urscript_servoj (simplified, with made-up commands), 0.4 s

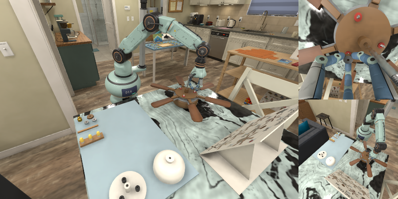R joints -31 38 74 -4 62 -130, 508 304 119, 1 0 -100, -96 30 0, 20, tips 0 -18 146, 16 9 147, -16 9 146. Torso joints 282. Base. Camera 1032 -368 574, -71 42 -57, 51 86 0
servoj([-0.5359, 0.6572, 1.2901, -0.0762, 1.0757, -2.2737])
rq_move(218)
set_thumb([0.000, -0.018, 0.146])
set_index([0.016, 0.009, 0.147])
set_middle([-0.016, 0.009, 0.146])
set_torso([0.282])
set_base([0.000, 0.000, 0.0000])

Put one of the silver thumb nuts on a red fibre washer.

servoj([-0.5348, 0.6705, 1.2987, -0.0770, 1.0528, -2.2730])
rq_move(245)
set_thumb([0.000, -0.012, 0.143])
set_index([0.005, 0.003, 0.140])
set_middle([-0.006, 0.003, 0.141])
